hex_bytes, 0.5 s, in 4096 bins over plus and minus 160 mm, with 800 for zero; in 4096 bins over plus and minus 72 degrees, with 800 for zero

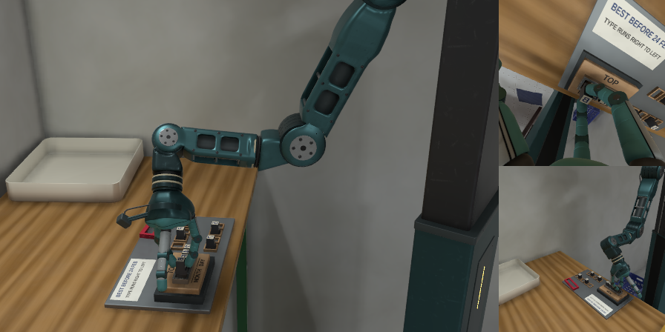R -149 686 1066, 11 99 -3, 14 2 99, 83, tips 0 -115 131, 14 8 156, -15 9 157. Base. Camera 780, 0 41 91, 100 1 0

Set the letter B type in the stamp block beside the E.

81480082380A8137FE89C800800800800800800800800800800800800
